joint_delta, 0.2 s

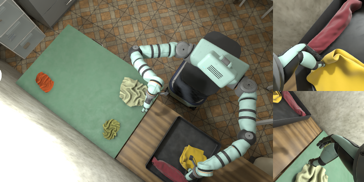R joints 100 77 -41 115 110 -111 90, 600 -206 134, 0 0 -100, 100 9 0, 51, tips 13 7 105, 18 71 105, 3 71 105. L joints 120 54 -93 56 114 -72 50, 783 228 13, -17 0 -98, -98 0 17, 0, tips 13 -27 105, 18 -38 104, 3 -39 105. Torso joints 40. Base. Camera 785 -148 1245, -20 -15 -97, -57 82 -1

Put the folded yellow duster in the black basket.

R501500500500500500500500t500500500i500501500m500499500 L497510498521477527509500t505461480i496522486m501510493
